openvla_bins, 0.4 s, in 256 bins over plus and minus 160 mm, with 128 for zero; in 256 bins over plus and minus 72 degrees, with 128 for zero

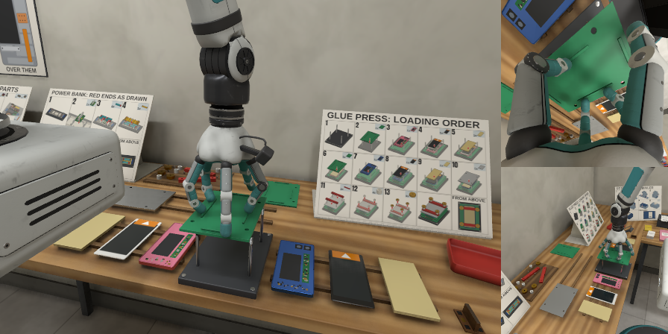R -48 68 539, -4 95 32, -98 -11 19, 73, tips 0 -45 146, 90 -29 144, 24 37 146, -24 37 146, -95 -31 143. Base. Camera 361, 4 -95 -32

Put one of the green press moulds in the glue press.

133 131 128 128 128 128 93 128 128 128 128 128 128 128 128 128 128 128 128 128 128 128 128 128 128
